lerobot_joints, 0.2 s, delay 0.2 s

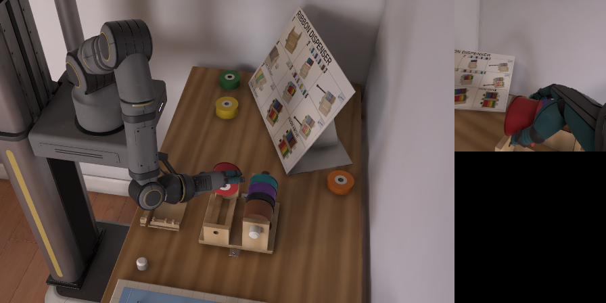R joints 39 43 -14 119 90 80 -116, 401 -122 106, 24 71 -67, 94 1 34, 62, tips 11 3 105, 18 77 105, 4 78 105. Torso joints 574. Base. Camera 561 -947 1024, -13 70 -70, 98 18 0
{"j1.pos": 39.3, "j2.pos": 43.3, "j3.pos": -14.0, "j4.pos": 119.3, "j5.pos": 90.1, "j6.pos": 79.9, "j7.pos": -116.2, "grip.pos": 77, "thumb_x.pos": 11.3, "thumb_y.pos": 2.9, "thumb_z.pos": 104.9, "index_x.pos": 17.6, "index_y.pos": 77.1, "index_z.pos": 105.2, "middle_x.pos": 3.9, "middle_y.pos": 77.6, "middle_z.pos": 105.3, "t1.pos": 574.5, "forward.pos": 0.0, "left.pos": 0.0, "turn_left.pos": 0.0}

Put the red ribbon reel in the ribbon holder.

{"j1.pos": 40.9, "j2.pos": 53.9, "j3.pos": -12.0, "j4.pos": 113.5, "j5.pos": 91.1, "j6.pos": 80.9, "j7.pos": -120.0, "grip.pos": 58, "thumb_x.pos": 14.7, "thumb_y.pos": 47.9, "thumb_z.pos": 94.0, "index_x.pos": 17.1, "index_y.pos": 44.6, "index_z.pos": 100.1, "middle_x.pos": 5.0, "middle_y.pos": 61.5, "middle_z.pos": 103.3, "t1.pos": 574.5, "forward.pos": 0.1, "left.pos": 0.1, "turn_left.pos": 0.0}
